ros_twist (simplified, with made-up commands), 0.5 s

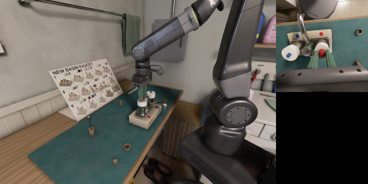R 360 199 156, 1 0 -100, -44 90 0, 21. Base. Camera -89 521 441, 76 -50 -42, -55 -83 0

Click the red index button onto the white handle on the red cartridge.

twist: {linear: {x: 0.000, y: 0.000, z: 0.003}, angular: {x: 0.01, y: 0.00, z: 0.00}}
gripper: {position: 0.000}
cmd_vel: {linear: {x: 0.000, y: 0.000}, angular: {z: 0.000}}
